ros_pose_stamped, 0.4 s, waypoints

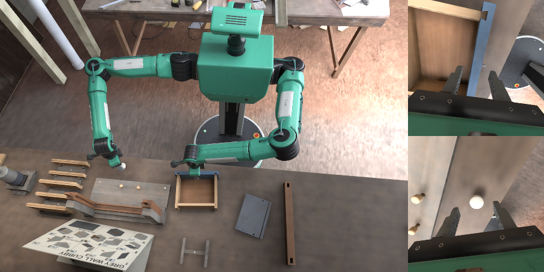R 477 -557 68, 0 -1 -100, -83 -56 1, 64. L 489 -143 98, 0 0 -100, -99 -12 0, 50. Base. Camera 899 13 1269, -46 -11 -88, -13 99 -5
right_pose: {position: {x: 0.4771, y: -0.5574, z: 0.0676}, orientation: {x: 0.884, y: -0.467, z: 0.000, w: 0.003}}
right_gripper: {position: 0.0636}
left_pose: {position: {x: 0.4894, y: -0.1430, z: 0.0977}, orientation: {x: 0.748, y: -0.663, z: -0.001, w: 0.001}}
left_gripper: {position: 0.0503}
base: {forward: 0.0000, left: 0.0000, turn_left: 0.000}

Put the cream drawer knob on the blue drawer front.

right_pose: {position: {x: 0.4763, y: -0.5584, z: 0.0329}, orientation: {x: 0.884, y: -0.467, z: 0.000, w: 0.003}}
left_pose: {position: {x: 0.4900, y: -0.1428, z: 0.0757}, orientation: {x: 0.749, y: -0.663, z: 0.000, w: 0.001}}
base: {forward: 0.0000, left: -0.0001, turn_left: 0.000}
